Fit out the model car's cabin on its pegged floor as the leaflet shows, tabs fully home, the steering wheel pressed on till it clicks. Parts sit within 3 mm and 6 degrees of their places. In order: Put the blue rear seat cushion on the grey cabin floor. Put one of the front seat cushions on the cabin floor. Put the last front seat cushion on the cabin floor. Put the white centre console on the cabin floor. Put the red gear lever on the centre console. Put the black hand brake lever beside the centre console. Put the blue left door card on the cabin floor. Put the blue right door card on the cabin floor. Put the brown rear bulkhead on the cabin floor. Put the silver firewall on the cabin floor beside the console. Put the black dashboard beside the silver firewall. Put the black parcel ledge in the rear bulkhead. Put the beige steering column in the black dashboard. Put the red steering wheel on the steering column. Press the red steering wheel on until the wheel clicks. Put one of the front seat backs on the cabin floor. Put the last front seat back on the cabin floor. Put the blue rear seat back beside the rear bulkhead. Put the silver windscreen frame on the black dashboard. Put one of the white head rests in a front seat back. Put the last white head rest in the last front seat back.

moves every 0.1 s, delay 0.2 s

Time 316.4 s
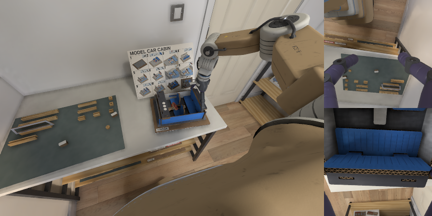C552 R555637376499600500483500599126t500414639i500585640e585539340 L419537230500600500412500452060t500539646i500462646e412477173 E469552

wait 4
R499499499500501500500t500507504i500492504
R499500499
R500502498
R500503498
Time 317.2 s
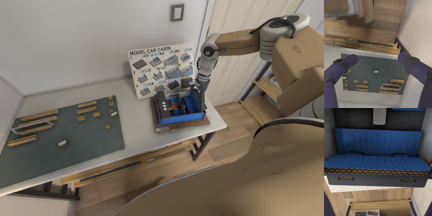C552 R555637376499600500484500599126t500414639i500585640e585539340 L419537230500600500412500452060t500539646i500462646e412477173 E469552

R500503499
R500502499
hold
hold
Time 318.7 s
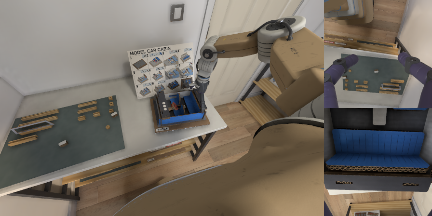C552 R555639376499600500484500599126t500406632i500594634e584541340 L419537230500600500412500452060t500539646i500462646e412477173 E469552

R500474499
R500464499
R500462499
R500466498
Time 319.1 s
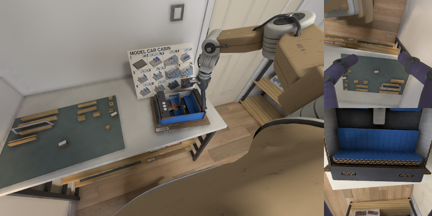C552 R555632376499600501484499599126t500406632i500593634e586538340 L419537230500600500412500452060t500539646i500462646e412477173 E469552

R500473498
R499482499
R499489499
hold
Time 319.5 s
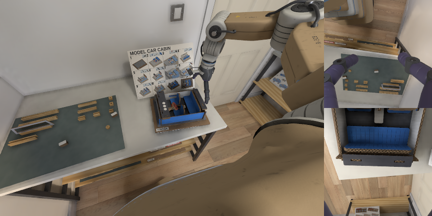C552 R555619376499600501484499599126t500406632i500593634e589532338 L419537230500600500412500452060t500539646i500462646e412477173 E469552

hold
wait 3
Rt500503503i500497502
Rt500509507i500491506
Rt500515511i500485511
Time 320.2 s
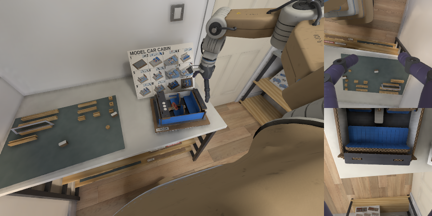C552 R555617376499600500484500599126t500406633i500593634e589531338 L419537230500600500412500452060t500539646i500462646e412477173 E469552

Rt500517511i500483511
Rt500511507
hold
hold
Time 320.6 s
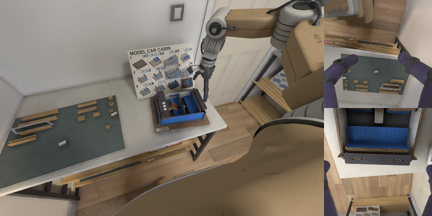C552 R555617376499600500484500599126t500422644i500579644e589531338 L419537230500600500412500452060t500539646i500462646e412477173 E469552

hold
R498498499500492500500t500506500i500493500
R495498499500482500500t500512500i500488500
R492498500500473500500t500511500i500488500e489494503
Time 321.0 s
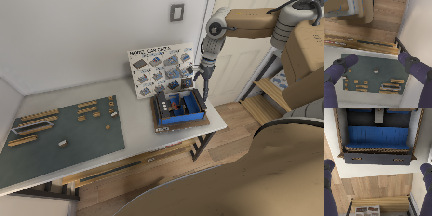C552 R555617376499600500482500598126t500425646i500574646e589531338 L419537230500600500412500452060t500539646i500462646e412477173 E469552

R489498500500465499500t500509500i500489500
R488498499501462499500t500507500i500489500
R488498499501462500500t500506500i500488500
R491498499500468500500t500505500i500489500
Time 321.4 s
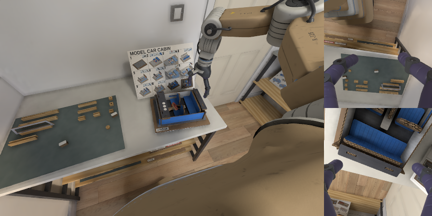C552 R551618377500600500441500581104t500439647i500559647e585529339 L419538230500600500412500452060t500539646i500462646e412477173 E469552

R493499499500474500500t500506500i500488500
R494499500500481500500t500507500i500488500
R496498500500488500500t500508500i500488500
R499498499500494500500t500508500i500488500
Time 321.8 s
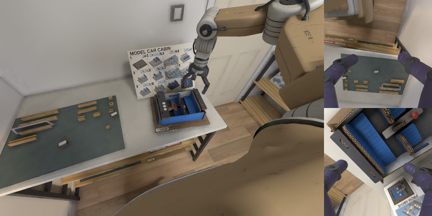C552 R547618377500600500412500547082t500446647i500545647e582528340 L419538230500600500412500452060t500539646i500462646e412477173 E469552

Rt500508500i500488500
Rt500508500i500488500
Rt500508500i500488500
Rt500511500i500488500
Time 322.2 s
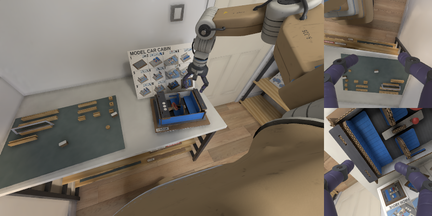C552 R546617377500600500408500539058t500456647i500531647e581527340 L419538230500600500412500452060t500539646i500462646e412477173 E469552

Rt500512500i500494500 B501500501
Rt500513500i500495500 B504503508
Rt500513500 B509507519
Rt500503499i500495499 B515510529
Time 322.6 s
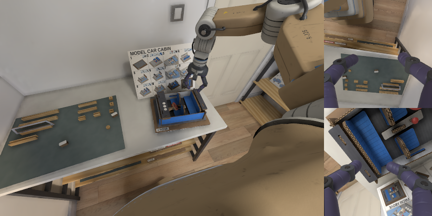C552 R546617377500600500408500540034t500469647i500520647e581527340 L419537230500600500412500452060t500539646i500462646e412477173 E469552

Rt500505498i500491497 B520514540
R498499499t500504500i500501500 B524518549
Ri500503500 B528521557
Ri500505501 B531524564
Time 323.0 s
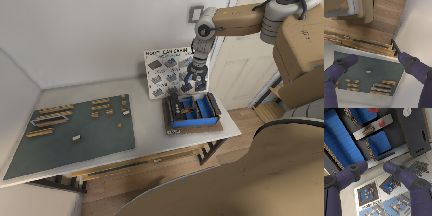C552 R546618377500600500408500540019t500478645i500514645e583527339 L419538230500600500412500452060t500539646i500462646e412477174 E469552

B534526570
B536528575
B537529578
B538530579
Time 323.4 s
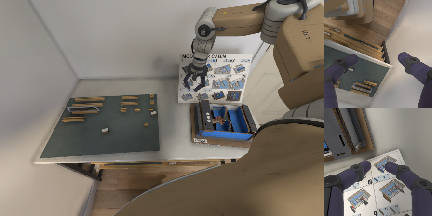C552 R546618377500600500408500540020t500482646i500518646e585527337 L419538230500600500412500452060t500539646i500462646e412477174 E469552

B538530580
B537529577
B536528574
B534526571
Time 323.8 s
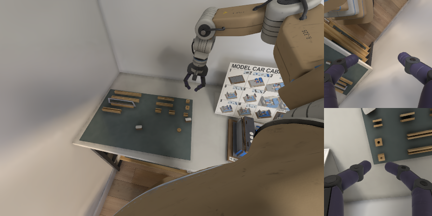C552 R546618377500600500408500540020t500482646i500518646e586527337 L419538230500600500412500452060t500539646i500462646e413477174 E469552

B530523563
B527521556
B523518548
B519514539
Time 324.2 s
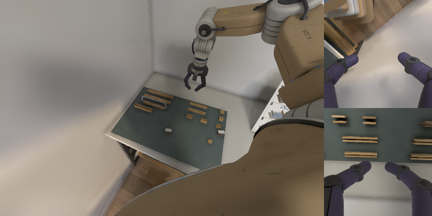C552 R547618377500600500408500540020t500482646i500518646e585527337 L420538230500600500412500452060t500539646i500462646e413477173 E469552

B515510530
B509506518
B504503508
hold
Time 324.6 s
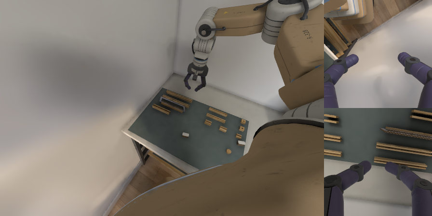C552 R547617377500600500408500540020t500482646i500518646e583527339 L420538230500600500412500452060t500539646i500462646e413477173 E469552

hold
hold
hold
hold
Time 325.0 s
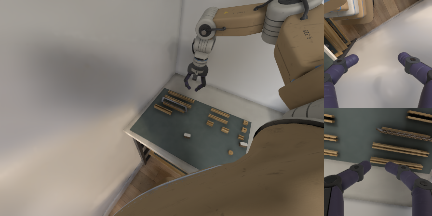C552 R546617377500600500408500540020t500482646i500518646e581527341 L420537230500600500412500452060t500539646i500462646e412477173 E469552

hold
hold
hold
hold
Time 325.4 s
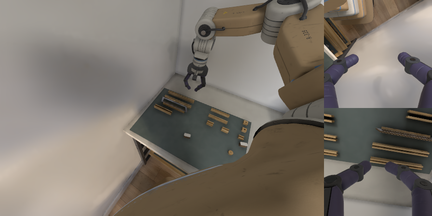C552 R546618377500600500408500540020t500482646i500518646e581527340 L419538230500600500412500452060t500539646i500462646e412477173 E469552

R496501499500493500500
R491505499499484500500
R486509500499474501500
R482511501499466502500
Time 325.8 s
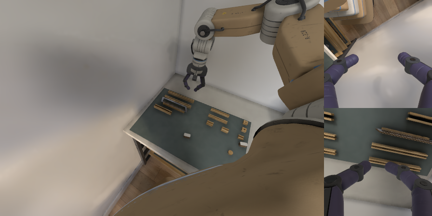C552 R545618377500600500405500533020t500482646i500518646e580528341 L419537230500600500412500452060t500539646i500462646e412477173 E469552

R480513501499461502500
R480514501499461502500
R479514500499460503500e477516503
R480513500500461503500
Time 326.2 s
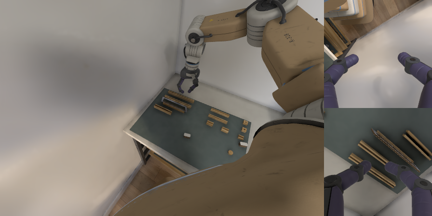C552 R537624378498600497402498482020t500482646i500518646e572530342 L419538230500600500412500452060t500539646i500462646e412477173 E469552

R481514500500462503500
R482513501500465503500
R485517500501471503500e480518500
R490519500501479502500e484521498
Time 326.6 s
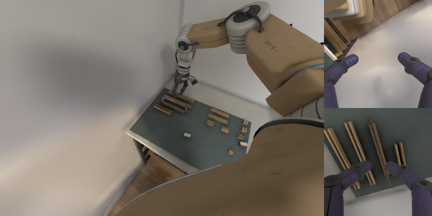C552 R528631379497600494428493431020t500482646i500518646e562535343 L420537230500600500412500452060t500539646i500462646e412477173 E469552

R496517499500489501500
R499512499
R500504499
R501501499501500500500
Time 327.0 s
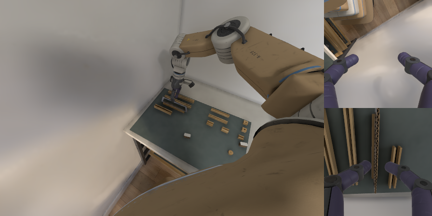C552 R525639379496600493449491414020t500482646i500518646e555542343 L420538230500600500412500452060t500539646i500462646e412477173 E469552

hold
hold
R500505498
R500512498
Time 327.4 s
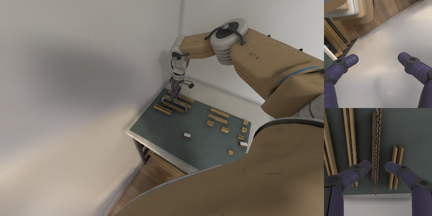C552 R525640379496600493449492414020t500482646i500518646e554543343 L420538230500600500412500452060t500539646i500462646e412477173 E469552

R501512499
R501509498
hold
R501500499
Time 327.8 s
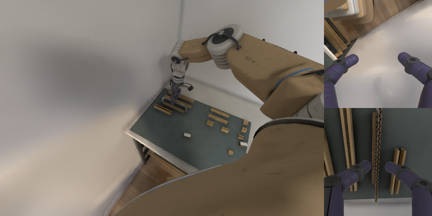C552 R525645379496600493449492414020t500482646i500518646e553546342 L420538230500600500412500452060t500539646i500462646e412477173 E469552

R501499499
hold
Rt500506500i500496501
hold
Rt500506499i500495500
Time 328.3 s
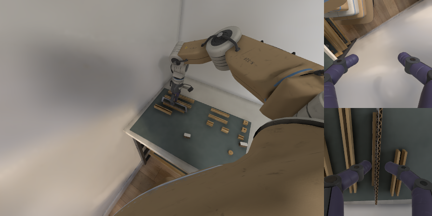C552 R525646379496600493449492414020t500482646i500518646e552548342 L420538230500600500412500452060t500539646i500462646e412477173 E469552

Rt500506500i500494500
Rt500506500i500494500
Rt500505500i500494500
Rt500505500i500494500
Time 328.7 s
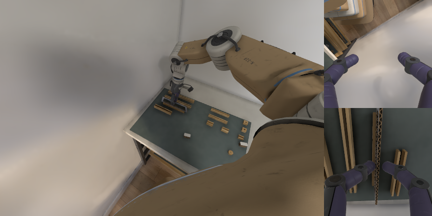C552 R525646379496600493449492414008t500489646i500513647e552548342 L420538230500600500412500452060t500539646i500462646e412477173 E469552

Rt500503499i500496498
Rt500506497i500491496
Rt500507496i500489494
R500497498
R500487498t500507497i500489495
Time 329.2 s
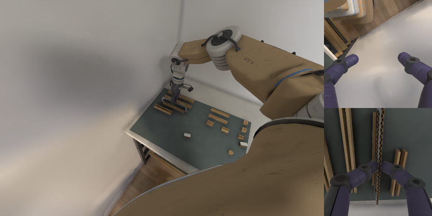C552 R525646379496600493449492414000t500493646i500510647e552548342 L420538230500600500412500452060t500539646i500462646e412477173 E469552

R501476499
R501464499
R501457498
R501458498
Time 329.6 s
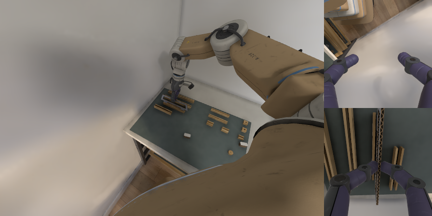C552 R525639379496600494449492414000t500493646i500509647e554544343 L420538230500600500412500452060t500539646i500462646e412477173 E469552

R500464498
R500474498
R500482499
R501491499
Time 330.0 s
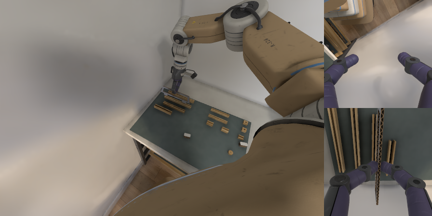C552 R525623379496600494449493414000t500493646i500509647e559533343 L420538230500600500412500452060t500539646i500462646e412477173 E469552

hold
R501499498
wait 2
B496496494
B488490482
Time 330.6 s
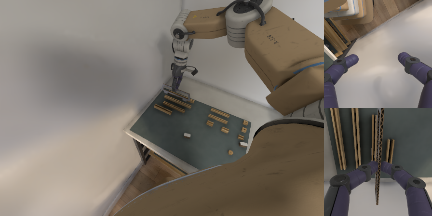C552 R525620379496600493449492414000t500493646i500509647e559530343 L420538230500600500412500452060t500539646i500462646e412477173 E469552

B480484470
B473478460
B466473450
B460469442
